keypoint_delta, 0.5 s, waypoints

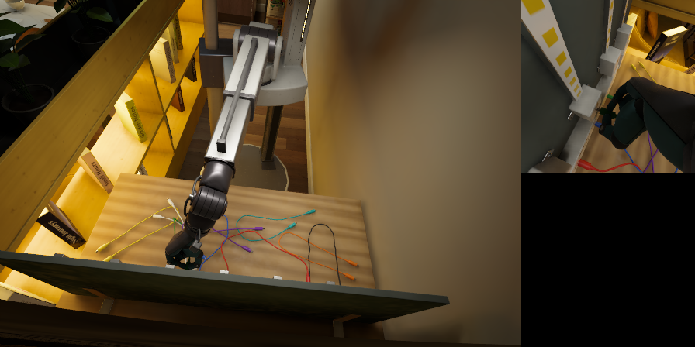R -128 744 202, 25 86 -44, -95 31 6, 0, tips 17 36 106, 20 55 103, 7 33 70, -8 29 64, -17 31 57. Base. Camera 899, 8 81 58, 100 -9 0

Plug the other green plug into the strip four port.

R502501487505500503496502503t505525478i506476477m500500500r500500499l500500501 B500500500
